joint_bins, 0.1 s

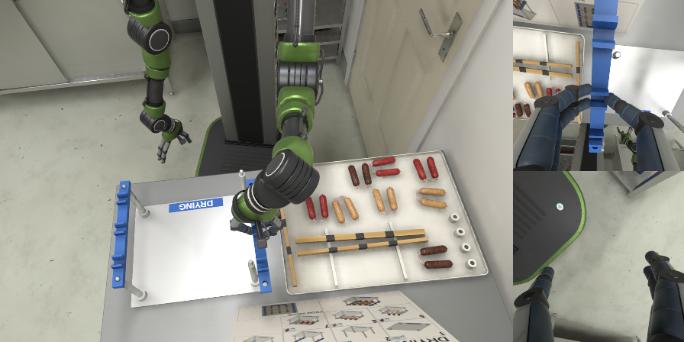R joints 38 -4 29 -2 -54 -2, 146 -272 482, 14 -10 -99, 81 -57 17, 126, tips 0 -75 146, 12 74 147, -12 74 147. L joints 3 31 85 40 -102 115, 651 182 1007, 0 0 -100, 25 -97 0, 17, tips 0 17 145, 12 -17 146, -12 -16 146. Torso joints 677. Base. Camera 959 277 1820, -49 -13 -87, -15 99 -6

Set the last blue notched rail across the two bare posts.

128 128 128 128 128 128 255 128 128 128 128 128 128 128 128 128 125 122 137 127 127 132 4 128 128 128 128 128 128 128 128 128 128 128 128 128
